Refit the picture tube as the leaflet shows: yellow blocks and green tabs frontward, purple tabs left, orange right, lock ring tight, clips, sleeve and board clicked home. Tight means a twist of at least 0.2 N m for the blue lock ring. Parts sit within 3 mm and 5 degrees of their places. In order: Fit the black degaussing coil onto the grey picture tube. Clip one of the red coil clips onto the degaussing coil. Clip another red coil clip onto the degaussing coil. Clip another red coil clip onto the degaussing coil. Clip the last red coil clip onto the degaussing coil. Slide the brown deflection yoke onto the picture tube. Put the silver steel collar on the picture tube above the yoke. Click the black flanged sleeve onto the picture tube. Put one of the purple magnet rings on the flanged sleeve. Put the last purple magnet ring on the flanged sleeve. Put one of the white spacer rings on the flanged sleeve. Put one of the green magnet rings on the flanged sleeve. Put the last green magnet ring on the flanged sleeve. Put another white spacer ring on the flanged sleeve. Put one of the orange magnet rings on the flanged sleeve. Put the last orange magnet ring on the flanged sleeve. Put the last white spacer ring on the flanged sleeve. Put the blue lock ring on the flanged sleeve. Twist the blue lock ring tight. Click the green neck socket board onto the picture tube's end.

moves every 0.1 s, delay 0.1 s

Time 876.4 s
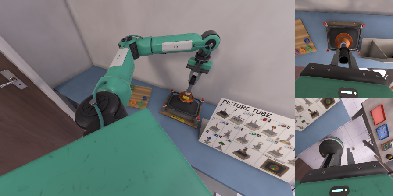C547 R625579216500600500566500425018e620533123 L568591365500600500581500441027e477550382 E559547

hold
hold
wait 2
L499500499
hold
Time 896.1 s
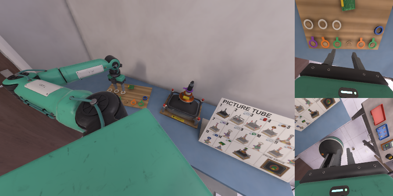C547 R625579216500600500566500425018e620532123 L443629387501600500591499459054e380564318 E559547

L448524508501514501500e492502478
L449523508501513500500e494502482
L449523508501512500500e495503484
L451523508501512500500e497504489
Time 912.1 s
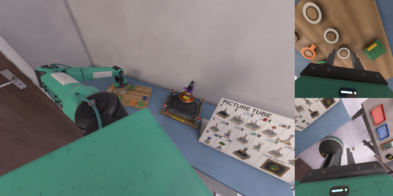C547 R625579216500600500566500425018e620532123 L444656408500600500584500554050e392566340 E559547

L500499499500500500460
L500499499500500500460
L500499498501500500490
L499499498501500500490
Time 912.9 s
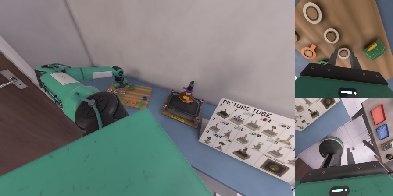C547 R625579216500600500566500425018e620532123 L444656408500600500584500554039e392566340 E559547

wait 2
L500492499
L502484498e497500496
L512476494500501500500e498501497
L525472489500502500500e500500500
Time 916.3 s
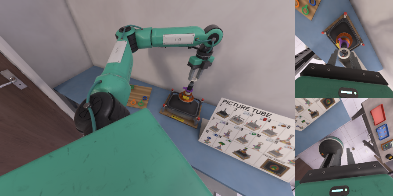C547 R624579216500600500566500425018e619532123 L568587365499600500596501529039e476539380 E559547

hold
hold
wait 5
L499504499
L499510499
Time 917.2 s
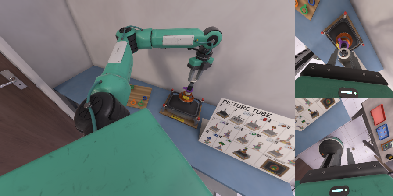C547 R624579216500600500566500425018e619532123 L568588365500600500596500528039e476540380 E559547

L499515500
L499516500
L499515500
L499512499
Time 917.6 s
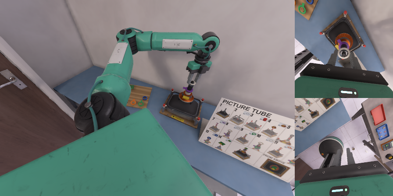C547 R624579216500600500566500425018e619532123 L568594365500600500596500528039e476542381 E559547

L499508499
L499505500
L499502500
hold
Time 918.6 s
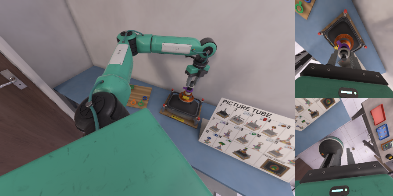C547 R624579216500600500566500425018e619532123 L568599365500600500596500528039e476544381 E559547

L499514500
L499512500
L499507499
L499503499
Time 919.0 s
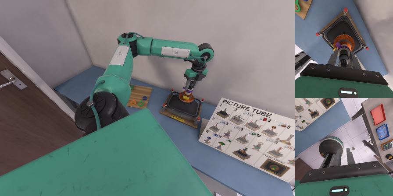C547 R624579216500600500566500425018e619532123 L568605365500600500596500528039e476546381 E559547

L499500499500500500511
hold
hold
hold
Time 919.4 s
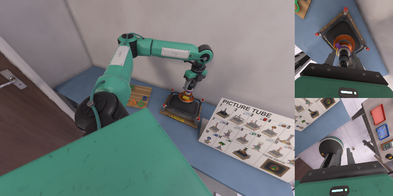C547 R624579216500600500566500425018e619532123 L568606365500600500596500528050e476547381 E559547

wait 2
L499493500
L499485500
L499472499
L499460499e502485498
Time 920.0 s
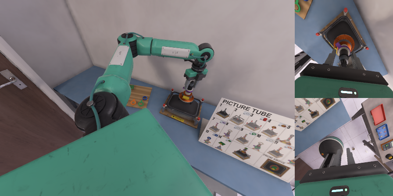C547 R624579216500600500566500425018e619532123 L567603365499600500596501528050e476546381 E559547

L499451499e502480497
L498448499
L493453500500501500500
L487463501
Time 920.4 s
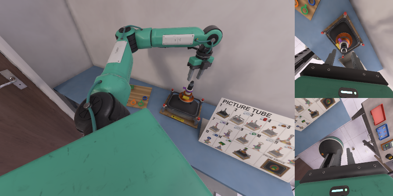C547 R624579216500600500566500425018e619532123 L567584365500600500596500529050e476539380 E559547

L477484502500500500500
L469503503500500500503
L463521504500500500500
L461532505
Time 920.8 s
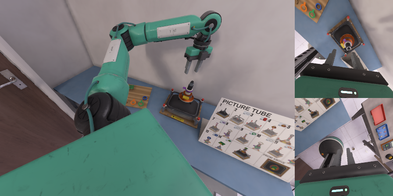C547 R624579216500600500566500425018e619532123 L559576366500600500596500528053e468538380 E559547

L460538505
L460538505
L460537504
L460538504
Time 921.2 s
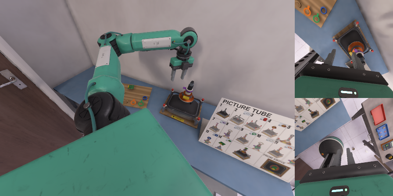C547 R624579216500600500566500425018e620532123 L543591368500600500596500528053e451547379 E559547

L460538504
L460538504
L460537504
L461537504
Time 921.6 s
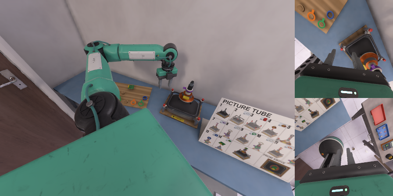C547 R625579216500600500566500425018e620532123 L526607370500600500596500528053e433555374 E559547

L461537504
L460538504
Re501500502 L460537504e467508478
L460537504e471508478
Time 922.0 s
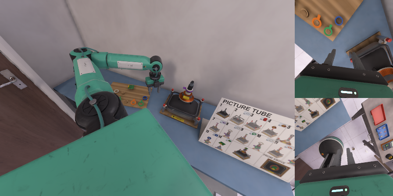C547 R625579216500600500566500425018e620532123 L510624371500600500596500528053e418558365 E559547

L462537504
L461537504
L468534504
L476530503
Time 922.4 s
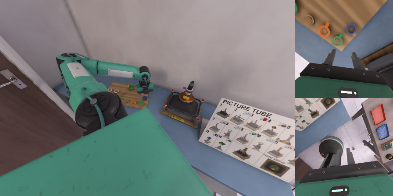C547 R625579216500600500566500425018e620532123 L492642374500600499596500528053e404560354 E559547

L487523501
L494516500501500500500e500502500
L499508499
hold
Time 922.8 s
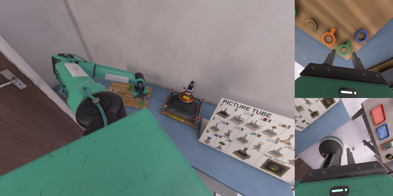C547 R625579216500600500566500425018e620532123 L487650374500600500596500527053e404560354 E559547

hold
hold
L499502499
L499507499500499500500
L499511500
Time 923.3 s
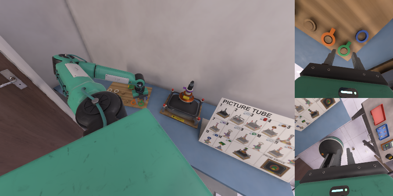C547 R625579216500600500566500425018e620532123 L487651374500600500596500527053e404560354 E559547

L500513500500499500500
L500510500
L500505499
L499501499
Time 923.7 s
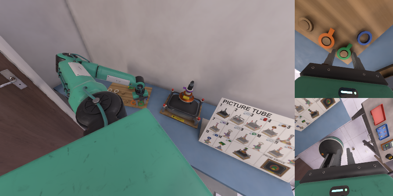C547 R625579216500600500566500425018e620532123 L487657374500600500596500529053e406560356 E559547

hold
hold
L500499499500500500460
L500499499500500500460
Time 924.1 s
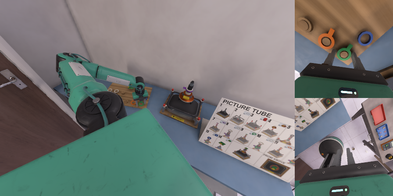C547 R625579216500600500566500425018e620532123 L487657374500600500596500529053e406560356 E559547

L500499499500500500460
L500499499500500500490
L500499499500500500490
L500499499500500500490
hold
L499499500
hold
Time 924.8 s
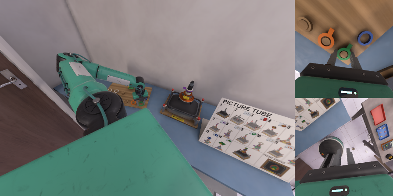C547 R625579216500600500566500425018e620532123 L487657374500600500596500529041e406560356 E559547

hold
hold
L500493499
L501485498500502500500
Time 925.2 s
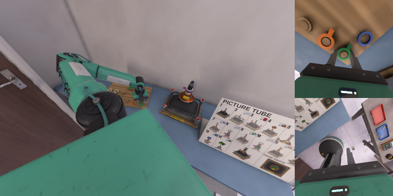C547 R625579216500600500566500425018e620532123 L487657374500600500596500529041e406560356 E559547

L505478498500508500500
L511475498500514500500
L515477497500519500500
L518480496500522500500
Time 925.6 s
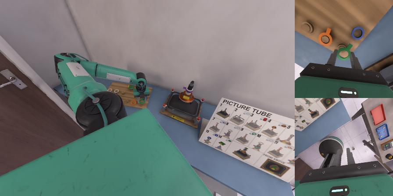C547 R625579216500600500566500425018e620532123 L491647374500600500599500511041e406560356 E559547

L518481497500523500500
L518481497501523500500
L518482497500524499500
L518482496500524500500
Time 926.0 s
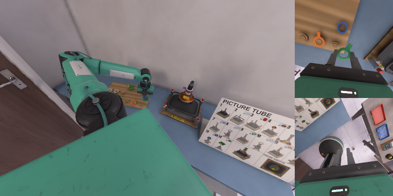C547 R625579216500600500566500425018e620532123 L499640373500600500597500477041e411559360 E559547

L518482497500523500500
L519481496500523500500
L519482497500524500500
L518482497500524500500
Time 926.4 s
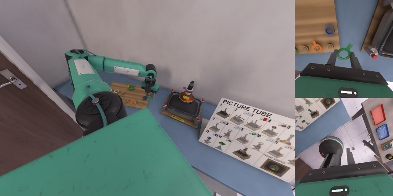C547 R625579216500600500566500425018e620532123 L506633372500600500586500449041e415559363 E559547

L517482497500523500500
L518481496500523500500
L519481496500523500500
L519482497500523500500
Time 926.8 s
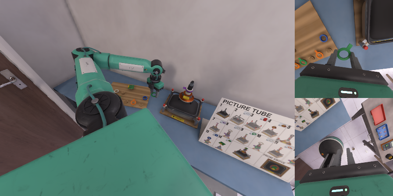C547 R625579216500600500566500425018e620532123 L514626371499600500564500423041e421558367 E559547

L518482497500523499500
L518482497500524499500
L517482497500523500500
Re501501501 L518482497500523500500e521492510
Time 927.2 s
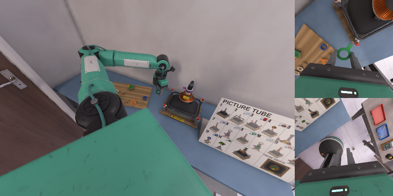C547 R625579216500600500566500425018e620532123 L522619370500600500534500406041e428557371 E559547

L518481496500523500500
L518481497501523500500
L518482496500524500500
L518482497500524500500
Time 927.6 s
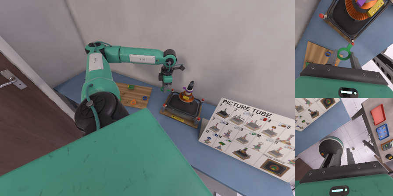C547 R625579216500600500566500425018e620532123 L529611369499600500501500400041e436554375 E559547

L518482497500524500500
L518482497500523500500
L518481496500523500500
L518481496500523500500
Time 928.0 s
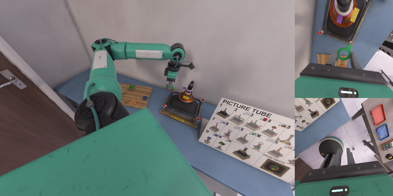C547 R625579216500600500566500425018e620532123 L537604368499600500466500406041e444552377 E559547

L518481497500523500500e523488504
L518482497500523500500
L518482497500523499500
L518482496500524500500
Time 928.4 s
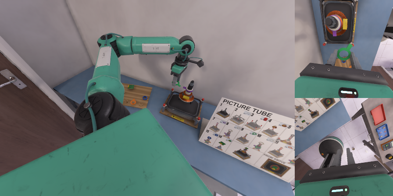C547 R625578216500600500566500425018e620532123 L545596367499600500437499423041e453547379 E559547

L517482497500523500500
L518481497500523500500
L518482497500524500500
L518482497500524500500
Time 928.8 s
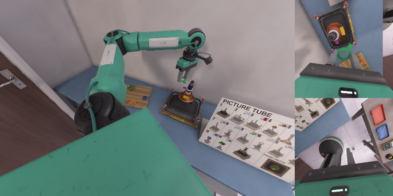C547 R624578216500600500566500425018e620532123 L553589366499600500414499449041e461544380 E559547

L518482496500523500500
L518483496500523500500e521490500
L518487497500523499500e520490499
L517492497500523499500
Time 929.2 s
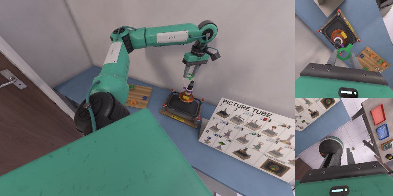C547 R624579216500600500566500425018e620533123 L561583365499600500402499481041e470541380 E559547

L515503497501520500500
L513511498501516500500
L507517499500510500500
L502515499
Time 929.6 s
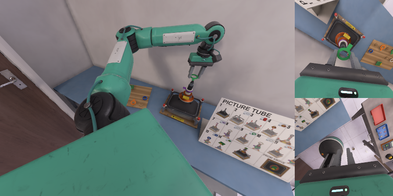C547 R624579216500600500566500425018e619532123 L568586365499600501400499509041e477541380 E559547

L499508499500501500500
L499502499
hold
hold
hold
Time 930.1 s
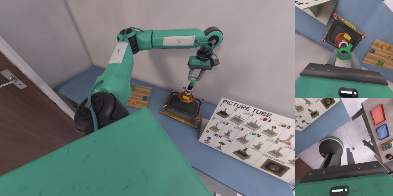C547 R624579216500600500566500425018e620532123 L568588364499600500400498510041e477541380 E559547

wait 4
L499505499
L499511499
L499516499
L499518500
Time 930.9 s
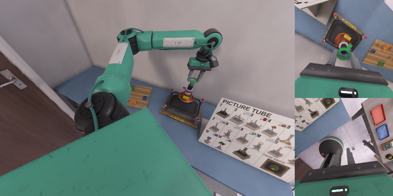C547 R624579216500600500566500425018e620532123 L568590364499600501400498510041e477542381 E559547

L499517500
L499514500
L499510499
L499506499500500499500
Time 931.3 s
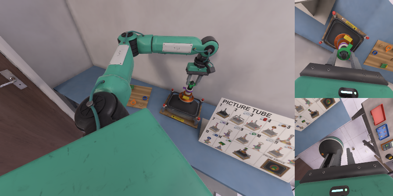C547 R624579216500600500566500425018e620532123 L568598364498600501400498510041e477545381 E559547

L499502499
hold
hold
L499503500
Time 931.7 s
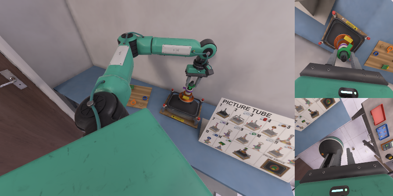C547 R624579216500600500566500425018e620532123 L568599364499600500400499510041e477546381 E559547

L499507500
L499510500
L499510499
L499508499
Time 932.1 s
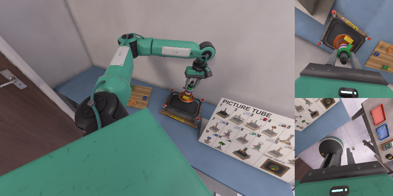C547 R624579216500600500566500425018e620532123 L568603364499600500400499510041e476547381 E559547

L499505499
hold
L499500500500500500513
Le503495499
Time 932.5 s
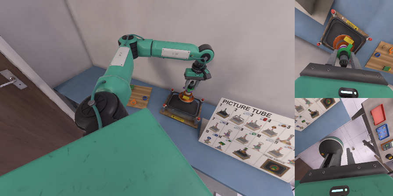C547 R624579216500600500566500425018e620532123 L568605364499600500400499510045e476548381 E559547

hold
L500498499
hold
hold
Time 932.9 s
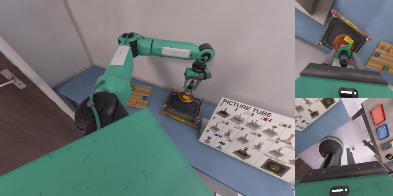C547 R624578216500600500566500425018e619532123 L568604364499600500400499510054e477546381 E559547

hold
L499493499
L499484499
L499470499
L499459499
L498450499
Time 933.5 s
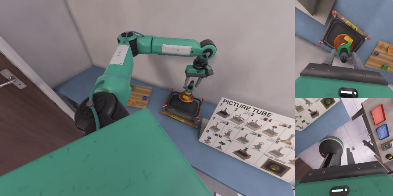C547 R624578216500600500566500425018e619532123 L568596364499600500400499510054e476543381 E559547

L497446500
L491451501
L482463502
L470481504500498500500e476496500
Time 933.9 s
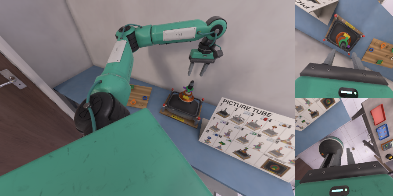C547 R624578216500600500566500425018e619532123 L566578365499600500400499510054e476538380 E559547

L459500506500497500500
L453516507500497500500
L452526508500497500500
L452529508500497501500
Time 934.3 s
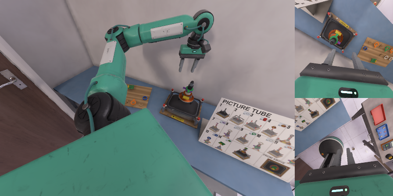C547 R624579216500600500566500425018e620533123 L552576367500600501400500506054e462541380 E559547

L452529507500497501500
L452529507500497500500
L452529507500497500500
L453528507500497500500
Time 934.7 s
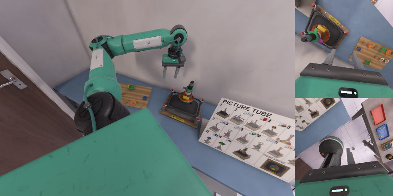C547 R624579216500600500566500425018e620533123 L531589370500600501400500502054e440550376 E559547

L452529507500497500500
L452528507500497500500
L452528507500497500500
L452528507500497500500e459517469
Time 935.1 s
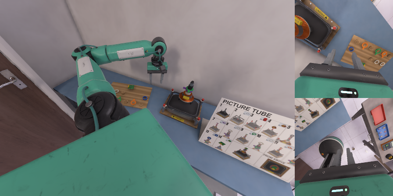C547 R625579216500600500566500425018e620532123 L512601373500600501400500498054e420558366 E559547

L452529507
L453528507500497500500
L453528507500497501500
L453528507500497500500
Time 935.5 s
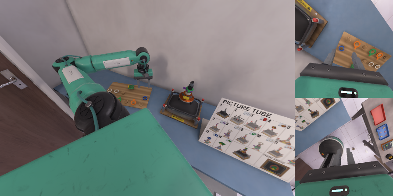C547 R625579216500600500566500425018e620533123 L490615377500600500400500493054e399565349 E559547

L452529507500497500500e472507464
L452529507500497500500e474507464
L453528507500497500500e478506466
L452528507500497500500e480502467
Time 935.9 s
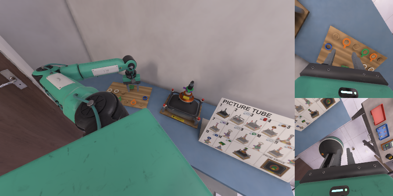C547 R625579216500600500566500425018e620533123 L472626380500600500401500490054e390567337 E559547

L451528508501497500500e483503468
L453528507501497500500e487504472
L454528507500497500500e489502476
L460528506500497500500e493502483
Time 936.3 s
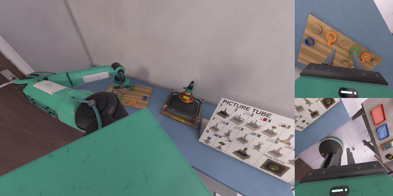C547 R625579216500600500566500425018e620533123 L452638383500600500401500486054e383569323 E559547

L470525504e496503489
L483520502e499502496
L493515501e501503501
L498508500
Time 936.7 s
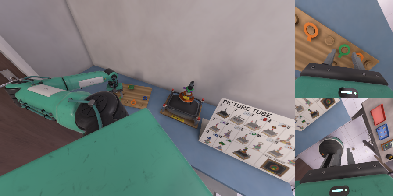C547 R625579216500600500566500425018e621533123 L439649385500600499401500483054e381569318 E559547

hold
hold
hold
L500502499
L500506499
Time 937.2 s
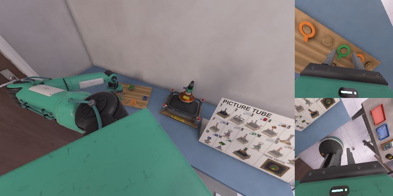C547 R625579216500600500566500425018e620532124 L439651385500600500401500483054e381570318 E559547

L500508499
L500509499
L500507499
L500504499
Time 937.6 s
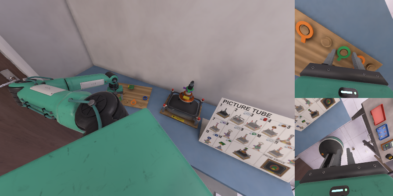C547 R625579216500600500566500425018e620532123 L439655385500600500401500483054e381570319 E559547

hold
hold
L499499499500500500460
L499499499500500500460
